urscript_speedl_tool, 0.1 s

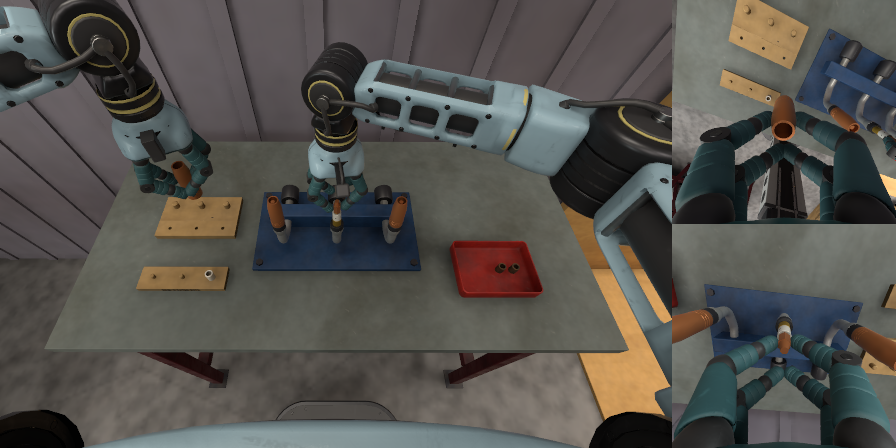R 0 449 350, 0 100 0, -99 0 -12, 11, tips 18 -13 130, 19 14 131, -19 7 128, -19 -7 128. L -225 369 314, 0 100 0, 92 0 38, 16, tips 18 16 129, 19 -16 130, -19 -5 126, -19 5 126. Base. Head 0 57. Camera 633, 0 84 55, 100 0 0

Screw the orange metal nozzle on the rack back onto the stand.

speedl(in_tool([0.005, 0.039, -0.002, 0.01, 0.00, -2.12]), a=5) # right
rq_move(221) # right
set_thumb([0.000, 0.000, 0.000]) # right
set_index([0.000, 0.000, 0.000]) # right
set_middle([0.000, 0.000, 0.000]) # right
set_ring([0.000, 0.000, 0.000]) # right
speedl(in_tool([0.000, 0.000, 0.000, 0.00, 0.00, 0.00]), a=5) # left
rq_move(253) # left
set_thumb([0.000, 0.000, 0.000]) # left
set_index([0.000, 0.000, 0.000]) # left
set_middle([0.000, 0.000, 0.000]) # left
set_ring([0.000, 0.000, 0.000]) # left
set_base([0.000, 0.000, 0.00])
set_head([0.00, 0.00])
